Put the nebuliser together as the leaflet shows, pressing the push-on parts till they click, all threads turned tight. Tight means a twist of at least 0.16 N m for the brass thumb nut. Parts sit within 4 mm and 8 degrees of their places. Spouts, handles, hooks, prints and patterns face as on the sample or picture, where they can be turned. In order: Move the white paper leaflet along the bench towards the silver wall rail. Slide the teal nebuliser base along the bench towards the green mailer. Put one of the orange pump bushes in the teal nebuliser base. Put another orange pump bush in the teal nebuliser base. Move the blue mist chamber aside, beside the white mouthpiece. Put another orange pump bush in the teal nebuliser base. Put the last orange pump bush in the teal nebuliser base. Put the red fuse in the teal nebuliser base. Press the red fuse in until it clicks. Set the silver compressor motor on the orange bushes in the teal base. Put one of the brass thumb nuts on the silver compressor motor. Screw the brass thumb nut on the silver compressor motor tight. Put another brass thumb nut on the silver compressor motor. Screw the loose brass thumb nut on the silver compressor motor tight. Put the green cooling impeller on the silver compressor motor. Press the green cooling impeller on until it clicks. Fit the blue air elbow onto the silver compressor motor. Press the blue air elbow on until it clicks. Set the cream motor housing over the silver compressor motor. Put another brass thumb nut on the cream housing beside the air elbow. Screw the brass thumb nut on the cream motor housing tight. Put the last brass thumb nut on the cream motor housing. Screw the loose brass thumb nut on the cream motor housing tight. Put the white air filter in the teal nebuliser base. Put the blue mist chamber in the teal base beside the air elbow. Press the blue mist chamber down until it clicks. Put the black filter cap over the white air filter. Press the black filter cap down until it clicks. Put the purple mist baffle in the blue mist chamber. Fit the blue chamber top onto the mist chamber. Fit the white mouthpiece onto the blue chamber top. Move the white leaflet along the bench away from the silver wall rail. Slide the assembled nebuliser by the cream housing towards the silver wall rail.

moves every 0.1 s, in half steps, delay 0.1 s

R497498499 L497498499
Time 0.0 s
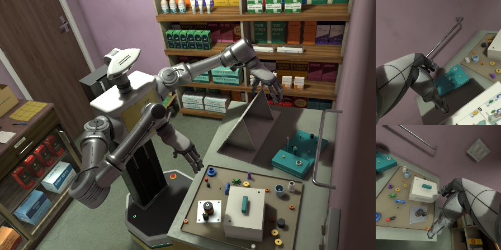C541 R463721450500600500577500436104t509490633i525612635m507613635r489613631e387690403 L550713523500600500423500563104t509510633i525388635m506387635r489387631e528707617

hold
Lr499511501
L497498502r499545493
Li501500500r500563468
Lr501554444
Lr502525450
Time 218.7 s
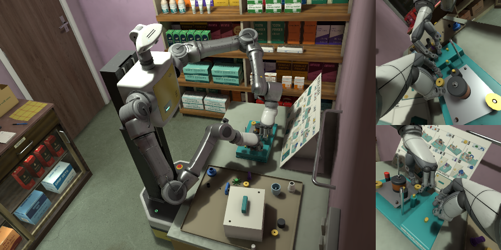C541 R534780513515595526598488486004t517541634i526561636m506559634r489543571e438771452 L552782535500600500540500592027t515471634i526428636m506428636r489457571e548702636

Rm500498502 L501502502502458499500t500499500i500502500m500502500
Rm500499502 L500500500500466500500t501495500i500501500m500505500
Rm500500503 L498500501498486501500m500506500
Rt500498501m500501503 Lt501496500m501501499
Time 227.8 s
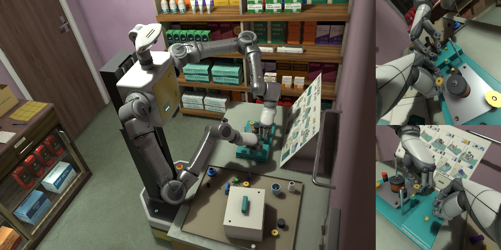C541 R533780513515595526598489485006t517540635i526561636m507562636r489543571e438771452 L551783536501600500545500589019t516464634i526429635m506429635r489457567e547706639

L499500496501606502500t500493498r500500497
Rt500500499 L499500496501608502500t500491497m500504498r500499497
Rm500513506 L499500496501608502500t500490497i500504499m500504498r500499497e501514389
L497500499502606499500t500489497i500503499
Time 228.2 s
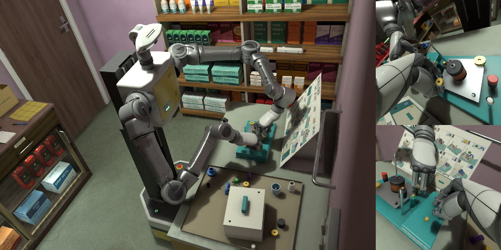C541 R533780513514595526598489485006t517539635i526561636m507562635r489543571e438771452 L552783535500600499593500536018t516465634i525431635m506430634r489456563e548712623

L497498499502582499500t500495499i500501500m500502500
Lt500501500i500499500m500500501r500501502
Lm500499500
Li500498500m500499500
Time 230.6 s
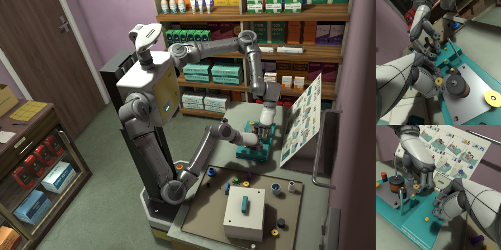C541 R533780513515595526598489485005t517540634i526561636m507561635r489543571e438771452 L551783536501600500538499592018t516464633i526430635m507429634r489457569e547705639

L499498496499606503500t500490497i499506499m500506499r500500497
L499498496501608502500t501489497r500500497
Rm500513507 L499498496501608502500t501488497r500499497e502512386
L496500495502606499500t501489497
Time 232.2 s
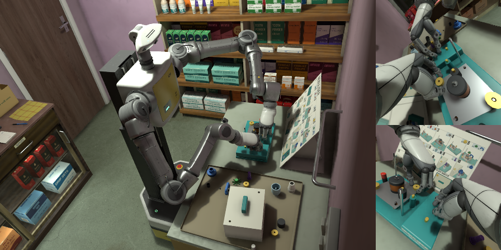C541 R533780513515595526598489485005t517541635i526561636m507562635r489543571e438771452 L551783536500600502529499596025t515469634i526428635m507428635r489457567e547705639

Lm500505500
Rt499496500 Lt500498499i500502499m500502499
Rm500513507 L500500500500510500500t500494498i500505499m500503498r500500499
L500502500502538499500t500494498i500505499m500503498r500500497
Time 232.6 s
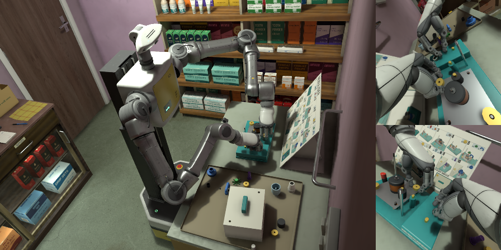C541 R533780513515595526598489485006t517540634i526561636m507561635r489543571e438771452 L551783535500600500516500599022t516467635i526428636m507431636r489457571e546706642

L502500499502566499500t500496499e506518466
Rt500498501 L501500497500586500500t500497499m500504499r500500497
L499500498499598503500t500496499i499504499r500500497
Rt500499501 L499498498501604502500t500494499m500504499r500500497
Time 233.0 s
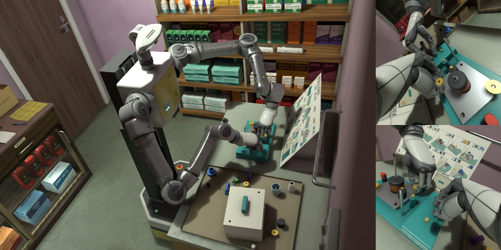C541 R533780513515595526598489485006t517539634i526561636m507561635r489543571e438771452 L551783536501600500553499585018t516465633i526430635m507431635r489457568e547708636

L497500497500608500500t500493498i499505499m500505498r500500497
L497500497500608500500t500491498r500499497e501510393
Rm500514507 L499500498502606499500t500490497
L499500498502578499500t500495499i500502500m500501500r500500499
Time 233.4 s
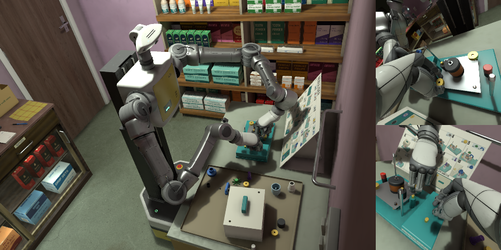C541 R533780513515595526598489485006t517540635i526561636m507561635r489543571e438771452 L551783535500600498596500527018t516466634i525432635m507432635r489456564e548713618

Lt500499500i500499500m500499500r500501502
Lt500501500
Li500498500m500498500
Li500498500m500498500
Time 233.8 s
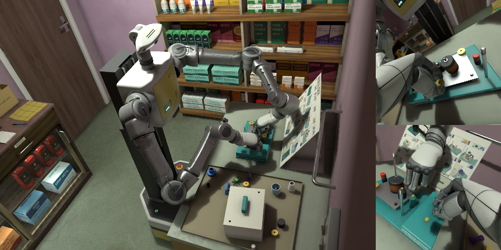C541 R533780513515595526598489486006t517540634i526561636m507561635r489543571e438771452 L551783535499600499600501493020t516468634i525431635m507432635r489457565e548714608

Lt500501500i500497500m500497500
Li500499500m500498500
L500500500502474499500
L499500503502434499500i500501500e505496560
L500502504500404500500
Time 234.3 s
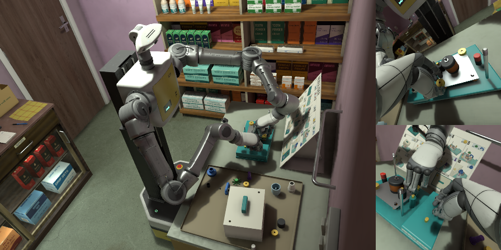C541 R533780513515595526598489486006t517540634i526561636m507561635r489543571e438771452 L551783535500600500600500499024t515469634i525428635m507429635r489457565e548714609

L501502504500394500500t500499499e499490607
L501500502498392501500
L501500502498392501500t500501500r500500503
L501500504498396501500i500499500m500499500r500500504e490470583
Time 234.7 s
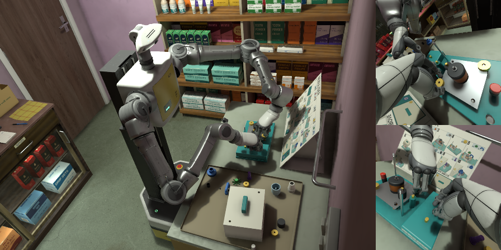C541 R533780513515595526598489486006t517540634i526561636m507561635r489543571e438771452 L551783535501600501583499556024t515469634i525429635m507429635r489457565e548711628

L501500502498402501500r500500504
L497498499496420501500t500499500i500501500m500502500r500500504e488502549
L495498498496454501500t501496500i500499500m500504500
Lm500504500
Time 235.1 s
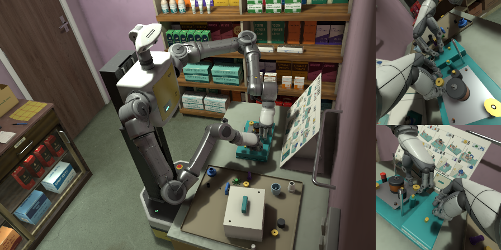C541 R533780513515595526598489486005t517540634i526561636m507561635r489543571e438771452 L551783536500600501522499598025t515470634i526428635m507428635r489457570e546707642

L502502499497500499500t501496500m500499500
L502502499499514498500t500498500i500502500m500501500r500500499
L503502501502542499500t500496499i500504500m500503499r500500497
Rt500498500 L502500499502570499500t500498499m500503499
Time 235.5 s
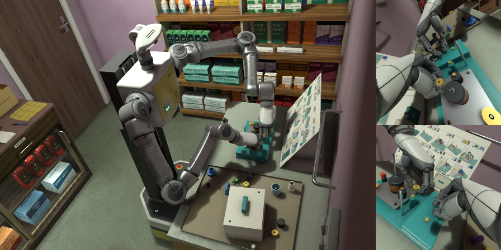C541 R533780513515595526598489485005t517540634i526561636m507561635r489543571e438771452 L550783536500600500518500598021t516466634i526428635m507429635r489457571e546708643

Rm501514507 L499500496500590500500t500497499r500500497
L499500496499602503500t500496499i499503499m500503499r500500497
L499498498501606502500t500494498m500503499r500500497
Rt500499500 L497498497500606500500t500493498i499503499m500504499r500500497
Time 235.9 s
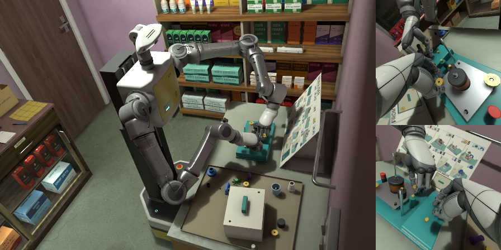C541 R533780513515595526598489485006t517539634i526561636m507561635r489543571e438771452 L551783536501600500569500572019t516465634i526430635m507430635r489457567e548710632

Rm500514507 L497498497500606500500t500491497r500499497e502508390
L497500497502604499500t500492498
Rm500515507 L499498498502572499500t500496499i500501500m500501500r500500501
Rt500500501 L497498499504526499500t500499500i500499500m500499500
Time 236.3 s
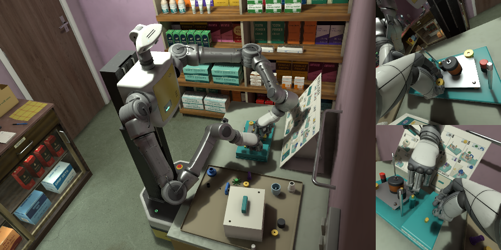C541 R533780513515595526598489485006t517539634i526561636m507561635r489543571e438771452 L551783535500600498600500507018t516466634i525432635m507432635r489456564e548713612

L500500500504472499500t500500499i500498500m500498500
L501500502502426499500t500500499i500498500m500498500e505496564
L503500503502400499500i500498500m500497500
Rt500499500 L501500504500394500500t500499500i500499500m500498500
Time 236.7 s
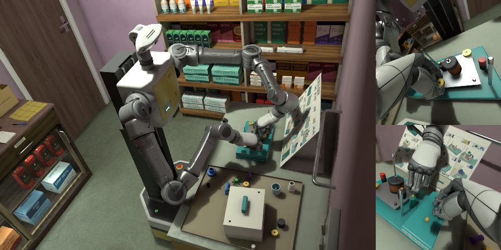C541 R533780513515595526598489486005t517540634i526561636m507562635r489543571e438771452 L550783535500600500599500517022t515469634i525430635m507430635r489457565e548713614

L501502504500392500500m500499500e495486600
L501502504500392500500
L501500502499398498500t500501500r500500501
Rm499514507 L500500500497408499500r500500502
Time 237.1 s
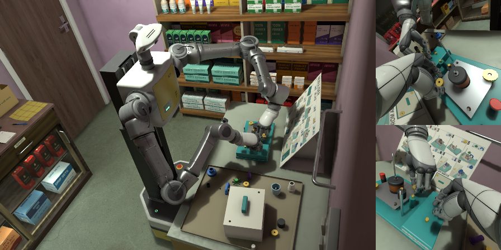C541 R533780513515595526598489485005t517540634i526561636m507562635r489543571e438771452 L551783536500600501568499573023t516468634i525429635m507428635r489457565e548709633

L497498499496426500500t500500501i501498501m500502501r500500506e488502549
Rt500498500 L495500498496460501500t500497501m500504501
Li500499500m500505500
L499500498t500499499i500502499m500501499
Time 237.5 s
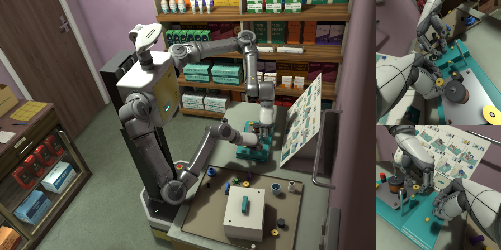C541 R533780513515595526598488486005t517540634i526561636m507562635r489543571e438771452 L550783536500600501517499599024t515469634i526428635m507429636r489457569e546707643

Rt500499501m500514507 L500500500499514498500t500495498i499504499m500502498r500500498
L503502501499546498500t500493497i499505499m500503498r500500497
Rm501513507 L502500499500574500500t500493498m500505498r500500497
L500498496500592500500t500495499i500504499m500506498r500500497
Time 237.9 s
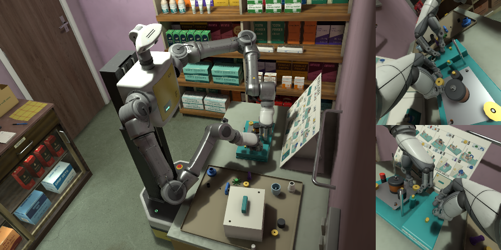C541 R533780513515595526598489485005t517540634i526561636m506562635r489543571e438771452 L551783536501600500528500596019t516465633i525430635m507430635r489457570e546706641

L499498496500602500500t500494499i500504499r500500497
L499498496501606502500t500492498i500504499m500506498r500500497
Rm500512507 L499498496501608502500t500491497r500500497
L499498496503608501500t500490497i499504499m500507498r500499497e499512389
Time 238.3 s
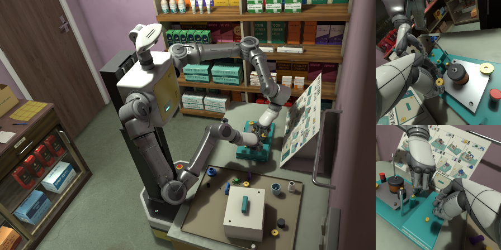C541 R533780513515595526598489485005t517541634i526561636m507562635r489543571e438771452 L551783536501600499582500557018t516465634i525431634m507431635r489457566e548711627

Rt500497500 L497498497502602499500t500492498i499503500m500505499
L499498496502566499500t500497499i500501500m500502499r500500501
Rm500512507 Lt500499500i500499500m500499500
Lt500500499m500498500
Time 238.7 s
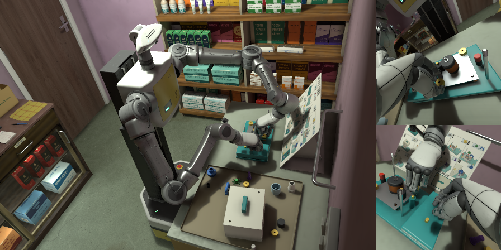C541 R533780513515595526598489485006t517540634i526561636m507561635r489543571e438771452 L551783535500600499600500496018t516466634i525432635m507432635r489456563e548713609

Lt500501500i500498500
Rt500499501 Lm500499500
L500500500i500498500m500499500
L500500500500496500500i500499500
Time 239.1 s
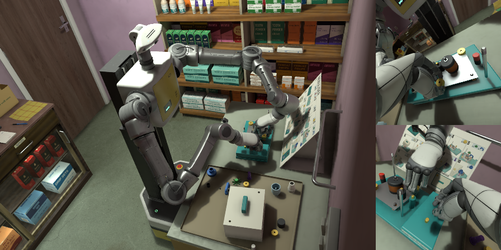C541 R533780513515595526598489485006t517539634i526561636m507561635r489543571e438771452 L551783535500600500600500494021t516468634i525430635m507430635r489456565e548713608

L498500501500462500500i500501500e504496533
L499500503500422500500
L500500504500398500500e504490597
L501502504500394500500
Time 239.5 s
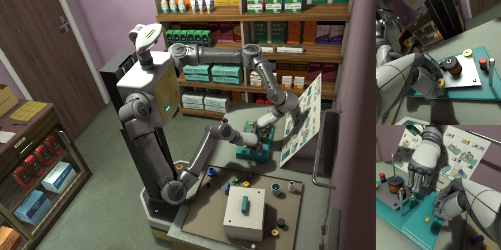C541 R533780513515595526598489485005t517540634i526561636m507561635r489543571e438771452 L550783535500600500599500511023t515468634i525430635m507429635r489456565e548712615

L501500502500392500500
L501500502498392501500e491472591
L501500502498398501500r500500501
L499500503496408501500t500501500e488488564
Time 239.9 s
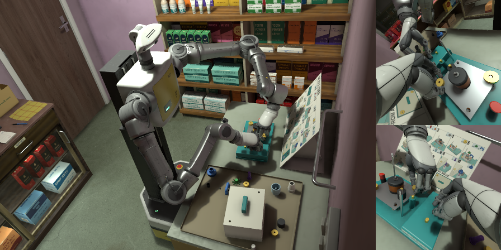C541 R533780513515595526598489485005t517540634i526561636m507561635r489543571e438771452 L550783536501600502558498581022t516468634i526430635m507429635r489456565e548708634

L497500499496430501500t500499501i500499501m500503500r500500506e487522550
L497500499496462500500t500499500i500499500m500501499
L499500498497490499500t500494499i500502500m500504499r500500503
Rm501513507 Lt501490497i499506499m500505498r500500497
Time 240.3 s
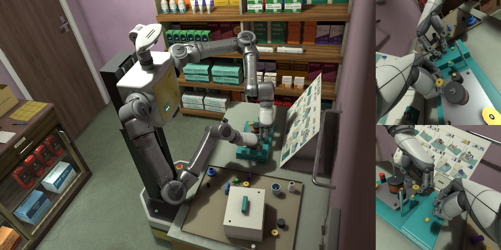C541 R533780513515595526598489485005t517540634i526561636m507561635r489543571e438771452 L550783536499600501515499599022t515468634i526429635m507430636r490457569e546708643

L500500500500518500500t501490497m500506498r500500497
L503500501500550500500t501490497r500500497e509486471
Rt500498500 L502500499502576499500t500493498i500503499r500500497
Rm500513507 L501498497500594500500t500493499
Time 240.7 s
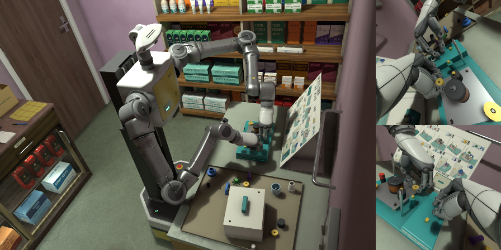C541 R533780513515596526598489485005t517540634i526561636m507561635r489543571e438771452 L550783536500600500522500598018t516465633i525432635m507431635r490456568e546707641

L500498496500602500500t500492498i500504498m499506498r500500497
L499498496501606502500t500490498i499505499m499507498r500499497
L499498496501608502500t500489497e505516394
Rm500514507 L499498496500608500500t500489497i499504499r500499498
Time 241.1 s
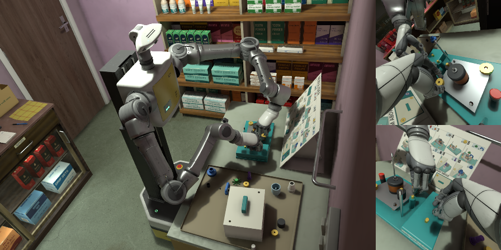C541 R533780513515596526598489485006t517539634i526561636m507561635r489543571e438771452 L550783536501600499582500557017t516465634i526432635m507431635r490456564e548711627

L499500496502600499500t500491497i500503499m500504498
L499500496502562499500t500497499i500501499m500501499r500501500
L497498499503516501500t500501500i500499500m500499500r500501501
Rm500515507 L498498501502462499500e503494531
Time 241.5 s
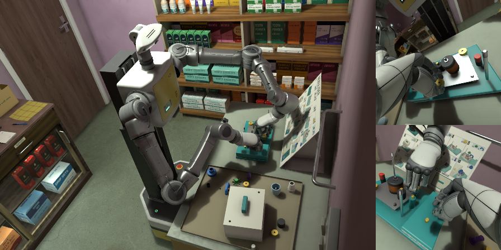C541 R533780513515595526598489485006t517539634i526561636m507561635r489543571e438771452 L551783535500600499600500497018t516467634i526433635m506432635r490455562e548713610

L500500500502420499500i500498500m500499500
Rt500499501 L501500502502398499500t500499500i500498500m500498500e502490593
L501502504501394502500t500501500i500497500m500497500
L501500502498392501500t500502499
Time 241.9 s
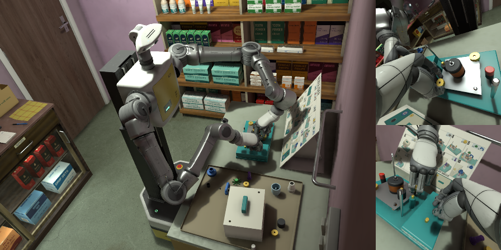C541 R533780513515595526598489485006t517540634i526561636m507561635r489543571e438771452 L550783535501600500595499531021t515468634i526431635m506431635r490456563e549711621

L501502502498394501500i500499500e492470586
L499500503498400501500t500502500r500500503
L498500501498408501500i500499500r500500508e487496562
L496498500496434501500t500497500m500503500r500500508
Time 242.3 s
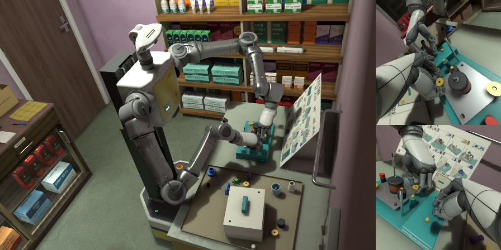C541 R533780513515595526598489485005t517541634i526561636m507562635r489543571e438771452 L551783536501600501542498591026t515470634i526429635m506428635r490456563e547705638

L497500499496468501500t501495500m500504500e490532525
L499500498497492499500i500498500m500504500
Rt500497500 L499502498499502498500t500499500m500501500
L500502500500524500500t500497499i500501500m500501499r500500499
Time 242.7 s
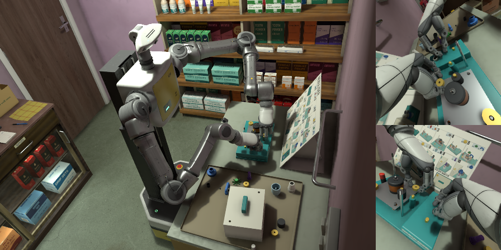C541 R533780513515595526598489485005t517541635i526561636m507562635r489543571e438771452 L550783536500600500513500599022t516467634i526427635m506431635r490456571e545709644

L502502499502556499500t500492497i500505499m500503498r500500497
Rm500514507 L504502499502580499500t500491497m500505498
L499500496500596500500t500492497i499504499r500500497
L499498496499604503500t500493498m500505498r500500497
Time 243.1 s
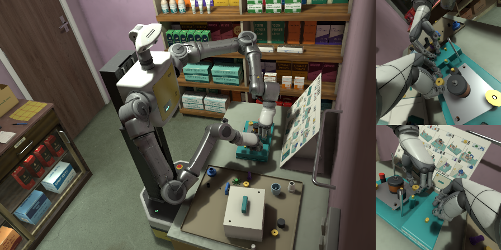C541 R533780513515595526598489485006t517540634i526561636m507561635r489543571e438771452 L550783536501600500544499590018t516465633i526429634m506431634r490456569e547707638

Rm500514507 L497498497501606502500t500492498r500500497
L497498497501608502500t500492498m500504499r500500497e505516392
Rt500498501 L497498497502606499500t500491498r500499497
L497498497502594499500t500494499i500501500m500502500r500500499
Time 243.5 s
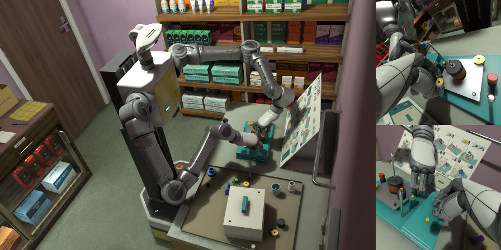C541 R533780513515596526598489485006t517540634i526561636m507561635r489543571e438771452 L551783536500600499593500537018t516466633i525430634m506432634r490456565e548712621

Rm500514507 L497498499502554499500t500498500i501500500m500500499r500500501
Lt500500499i500499500m500499499
Rt500498501m500513507 L500500500
Lt500499499m500499500r500500501
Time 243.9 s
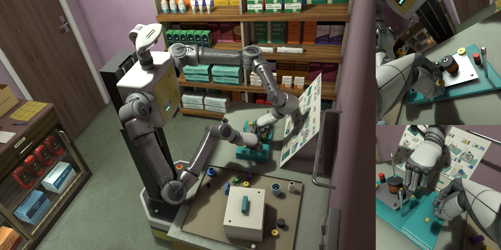C541 R533780513515595526598489486005t517540634i526561636m507561635r489543571e438771452 L550783535500600499600500495020t516468634i525431634m506432634r490456565e548713609

Li500501500
hold
L500500500502486499500t500498500
L500502500502450499500i500501500e503496544
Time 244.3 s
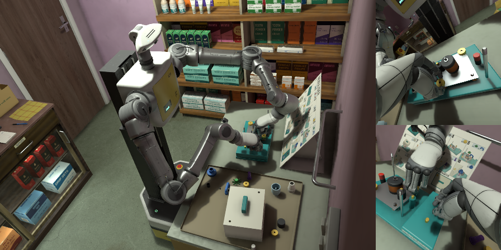C541 R533780513515595526598489485005t517540634i526561636m507562635r489543571e438771452 L550783535500600499600500495021t516468633i525430634m506432634r490456566e548713609

L499502503500414500500t500497500
L500502504500396500500e502490602
L500502506499394503500t501496499
Rm500512507 L501502504498392501500
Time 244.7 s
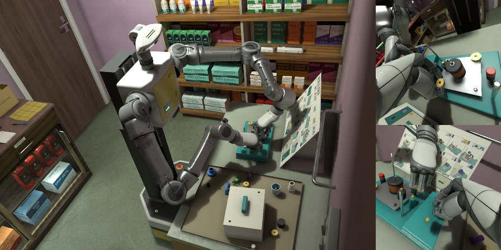C541 R533780513515595526598489486005t517540634i526561636m507562635r489543571e438771452 L550783535501600501590499544021t515468634i525431634m506431634r490456566e548712622

Rt499497501 L501502502498394501500t501496499
L499500503498400501500
L496500501498410501500t500500501i500497501m500498502r500501506e487504556
L496500500498440501500t500497500i500500501m500500501r500501505
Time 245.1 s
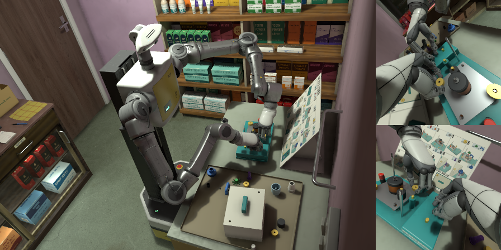C541 R533780513515595526598489485005t517540635i526561636m507561635r489543571e438771452 L550783536500600501538499593020t516466633i525430634m506430634r490456566e547707639

Lt500493498i500503499m500503499r500500501
Rt499496500 L499500498497496499500t501490497i500505499m500505498r500500497
L499500498497504499500t500495498i500502499m500503498
L502500499500530500500t500494499i500502500m500504499r500500497e505488485
